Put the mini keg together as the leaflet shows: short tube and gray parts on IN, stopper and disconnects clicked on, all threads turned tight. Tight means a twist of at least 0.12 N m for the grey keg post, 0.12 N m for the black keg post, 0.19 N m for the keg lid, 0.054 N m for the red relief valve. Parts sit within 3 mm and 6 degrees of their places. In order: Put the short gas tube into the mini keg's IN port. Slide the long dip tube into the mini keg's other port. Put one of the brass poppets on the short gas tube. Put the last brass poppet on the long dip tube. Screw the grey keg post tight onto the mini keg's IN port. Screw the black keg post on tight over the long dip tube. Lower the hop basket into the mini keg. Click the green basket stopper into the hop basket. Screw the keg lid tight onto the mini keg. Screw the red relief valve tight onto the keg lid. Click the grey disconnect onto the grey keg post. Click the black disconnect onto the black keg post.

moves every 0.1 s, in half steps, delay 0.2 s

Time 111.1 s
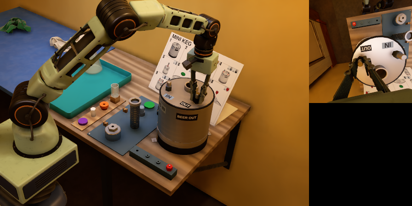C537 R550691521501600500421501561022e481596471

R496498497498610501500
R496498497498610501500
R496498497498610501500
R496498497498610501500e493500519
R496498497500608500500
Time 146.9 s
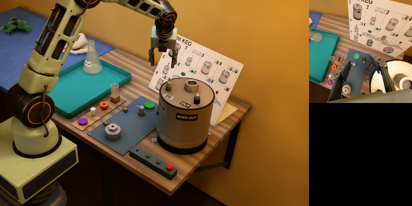C537 R517689573503593536599501489071e455586493

R479600525478502501500
R480600527478502501500
R477602526478500501500
R479598525478500501500e508576563
R482590522481502502500
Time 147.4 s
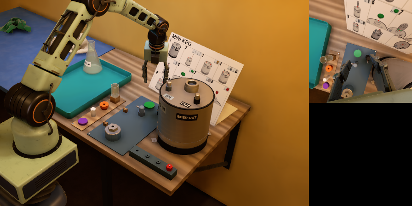C537 R510715582501599516599501488071e457601513

R483574521485502501500
R487552515489500501500
R491532509494500501500
R499514503497500499500
hold
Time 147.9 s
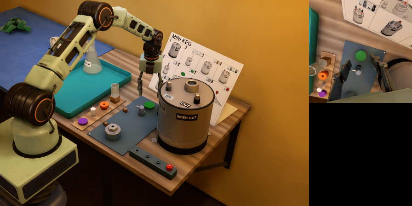C537 R506735587499600500599501487071e458620528

hold
hold
R500504500500500500492
R499512498500500500490
R501522497
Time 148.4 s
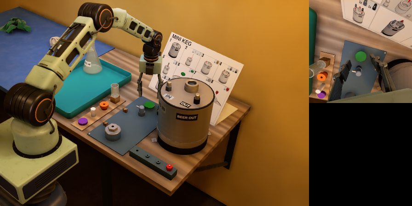C537 R506736587500600500599500487070e458622529

R502530495503500501500
R503534496
R501532497
R500530500
R499526498
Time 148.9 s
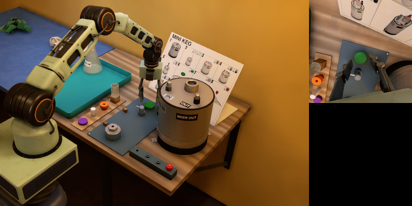C537 R506744586499600501599501487061e460625530

R500516500
R500508500
R500504500
hold
R500500500500500500473
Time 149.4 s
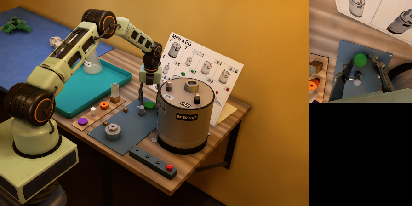C537 R506749586499600501599501487061e460628531

hold
hold
hold
hold
hold
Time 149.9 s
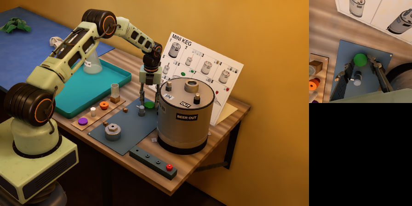C537 R506749586499600501599501487048e460628531

hold
hold
R500496500
R500488500
R500474500500498500500
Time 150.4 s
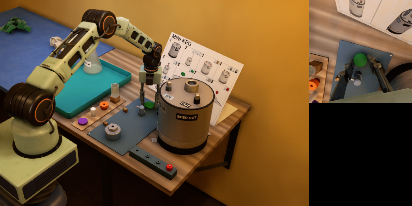C537 R506749586499600501599501487048e460628531

R501458497500494500500
R506440493498486501500
R510424489498478501500
R516410486500468500500
R516404483500462500500
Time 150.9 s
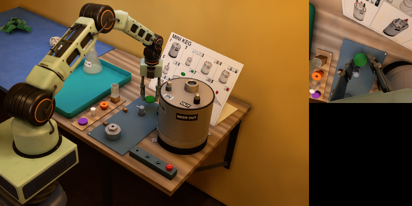C537 R507737585499600500600501495048e459622529

R517400481498458501500
R517400481498456501500
R519400480498456501500
R519400480498456501500
R518400483500456500500
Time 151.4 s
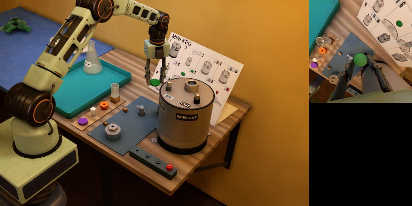C537 R512710580500600500594500533048e459608519

R521400479500456500500
R524408475498458501500
R529420468498458501500
R540442459500456500500
R551462445500456500500
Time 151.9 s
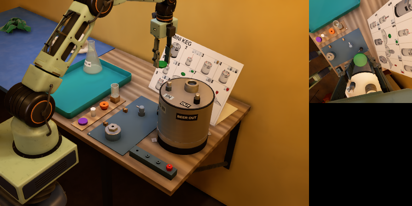C537 R518684574500600500573500568048e460600510

R562482435498456501500e535498461
R568496428498456501500
R573502426500456500500
R566502429500460500500
R555506439500466500500
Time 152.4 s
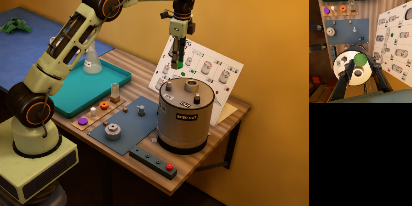C537 R534676557500600500538500592048e468598500

R544510453500472500500
R527512472499482498500
R512510488
R505504496499498498500
hold
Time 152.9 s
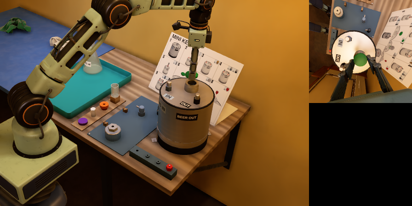C537 R546679544500600500514500599048e475599493

hold
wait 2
R500502500
R500504500
R502508499501500502500
R501510497
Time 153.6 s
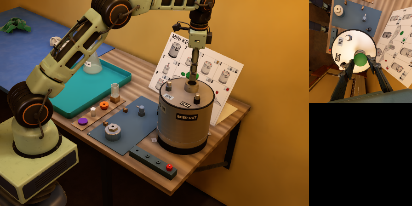C537 R546679544500600500513500599048e475599493

R503510496
R501510497
R501510497
R502510499
R500510500
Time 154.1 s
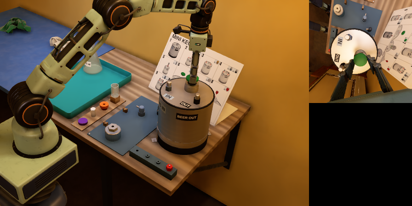C537 R546682543499600500513500599048e476600493

R500512500
R500510500
R500510500
R500510500
R500512500
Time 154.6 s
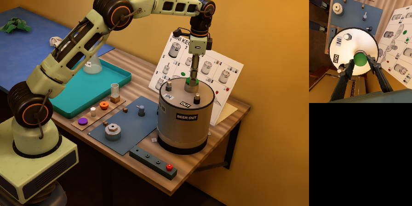C537 R547685543500600500513500599048e476601493

R500516500
R500520500
R500524500
R500530500
R500534500
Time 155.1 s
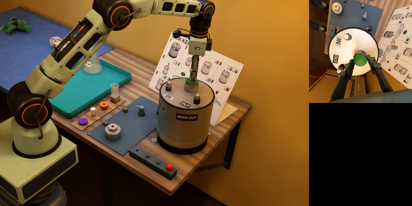C537 R547685543500600501513499599048e476601493

R500538500
R500542500
R504504503500500500500
R503504501499500503500
hold
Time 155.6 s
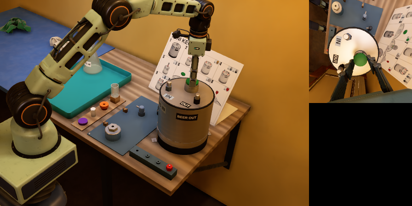C537 R547685543501600500513499599048e476601494

hold
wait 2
R497504499
R497502499
hold
hold
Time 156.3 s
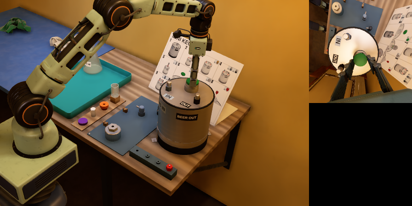C537 R547685543500600500513500599048e476601493

R498502501501500502522
hold
hold
hold
hold
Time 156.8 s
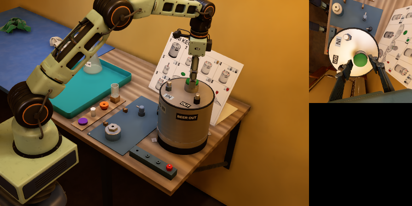C537 R546686543499600501513499599066e476601493

hold
R502492499
R499484498500498500508
R488478499500492500500
R472476498500482500513
R449484495500464500500
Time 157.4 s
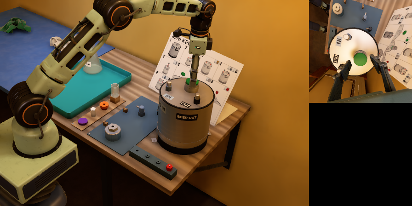C537 R547684543499600501513499599073e476600493

R427498490500448500504
R411510489500438500500
R401518487500430500500
R397522487498426501500
R395524488498428501500
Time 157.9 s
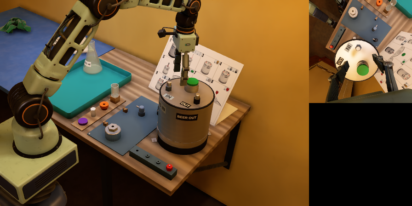C537 R531682541500600501475499597087e466589487

R397524489500428500500
R397526489501426502500
R404534488499426503500
R413546490498426501500
R428562492498428501500
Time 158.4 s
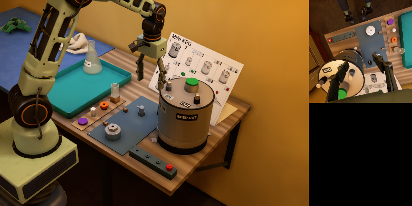C537 R502688538500600501418500557087e451579479

R437578492498428501500
R446588493501428502500
R448592493501426502500e539520517
R448592493500428500500e545526525
R449592495500428500500
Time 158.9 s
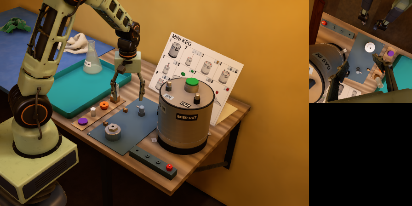C537 R483707536500600500401500490087e451578479

R454582495500434500500
R463568496500446500500
R471550496500462500500
R483530497500476500500
R493512499
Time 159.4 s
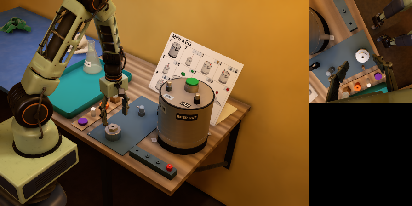C537 R470730534500600500426500433087e461586488

hold
hold
hold
hold
R502504499500500500493
R503512501500500500490
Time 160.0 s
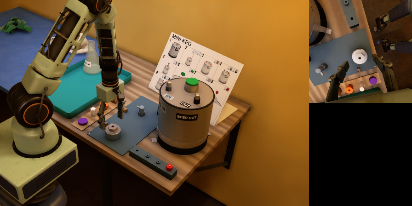C537 R468734534500600500434500425087e462588491

R503524501
R504532500
R504534500
R503534501501500502500
R500530500
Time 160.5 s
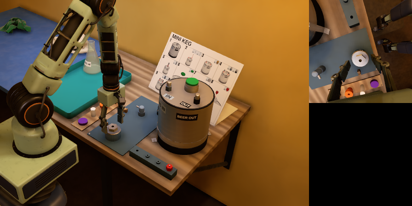C537 R469740534500600500434500425077e464591494

R500526500
R499518498
R500510500
R500504500
R500502500
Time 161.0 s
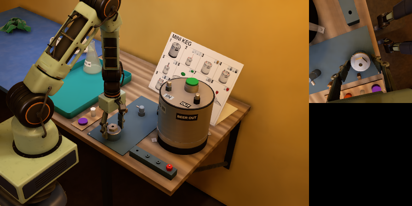C537 R469747534499600500434500425077e466596500

hold
R500500500500500500472
hold
hold
hold
hold
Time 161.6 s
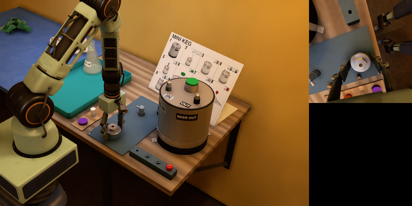C537 R469747534499600500434500425072e466597500

hold
hold
hold
R500494500
R500486500
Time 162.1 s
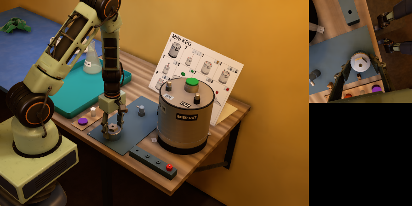C537 R469747534499600500434500425066e466597500

R503472501500498500500
R509458505500496500500
R517440512500490500500
R526428518500486500500
R539420526500480500500
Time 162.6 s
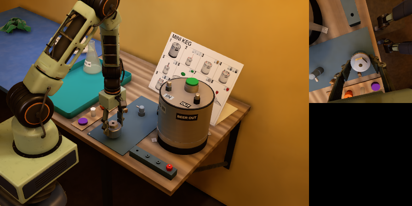C537 R470742534500600500435500424066e466593496

R546416531500474500500
R549412534500472500500
R549412534502472499500
R551412533502472499500
R551412533500472500500
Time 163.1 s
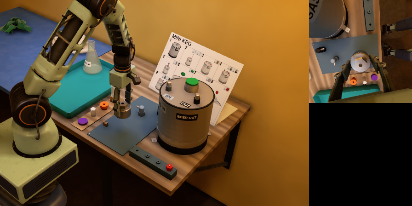C537 R480720541500600500452499412066e466587482

R550412536500472500500
R549414534500472500500
R549412534500472500500
R551414533502472499500
R557422526502472499500
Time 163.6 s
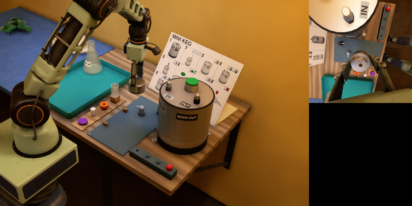C537 R494695551500600500477500403066e467586477

R564434514499472498500
R574458498499472498500
R586474486502472499500
R595490473502474499500
R596498465500474500500
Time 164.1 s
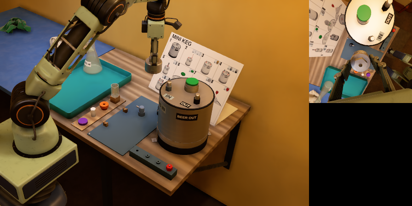C537 R510676556500600500504500400066e472591479

R597500463499472498500
R595502466499474498500
R583506470499478498500
R562510477501482497500
R538510487501488497500
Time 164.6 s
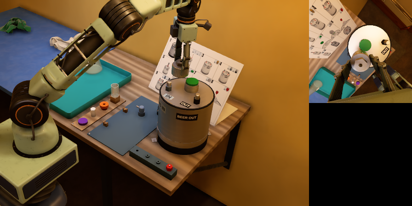C537 R537675547499600500529500404066e484601478

R519506493e512516497
R505504497499498498500
hold
hold
hold
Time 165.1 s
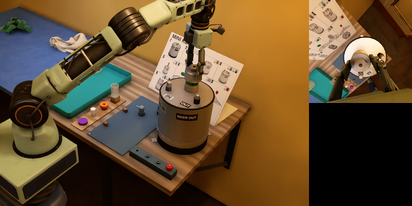C537 R547678543500600500538500408066e488607477

hold
R500500500
R500502500498500501500
R499506498
R497508499
R497508499
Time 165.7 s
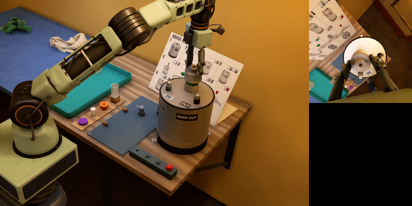C537 R547678543500600499538499408066e488607478

R500508500
R500508500
R500508500
R500508500
R500510500
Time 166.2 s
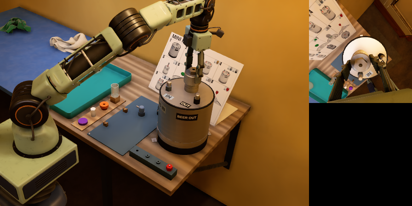C537 R546681543500600499538499408066e489607478

R500510500
R499508498
R499508498
R500508500
R500508500
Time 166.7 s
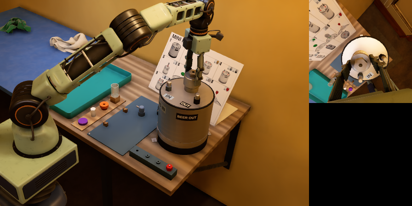C537 R546684543500600499538499408066e489608477

R500508500
R500506500
R500504500
hold
hold
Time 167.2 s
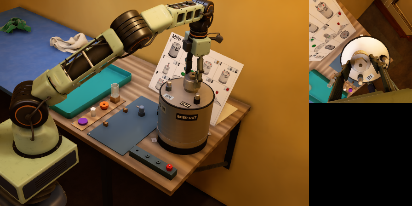C537 R546686543500600499538499408066e490609477

R500500500500546500500
R499500498500590500500
R499500498500606500500
R499500498500606500500
R499500498500608500500
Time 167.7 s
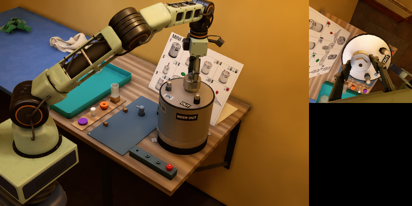C537 R546686543500600499496499400066e489607478

R499500498500606500500
R499500498500604500500e491490509
R499500498500606500500
R499498498499606498500
R497498499499606498500
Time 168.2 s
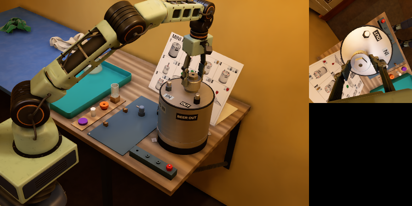C537 R546686543499600500413499451066e485605482

R496498497499608498500
R496498497499608498500
R497498499499606498500
R497498499499606498500
R497498499499604498500e488494512
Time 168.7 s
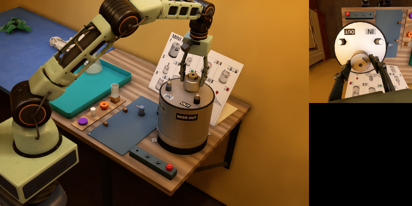C537 R546686543500600501413499549066e481602486

R497498499499604498500
R497498499499606498500
R497498499499606498500
R497498499500606500500
R498498501500606500500
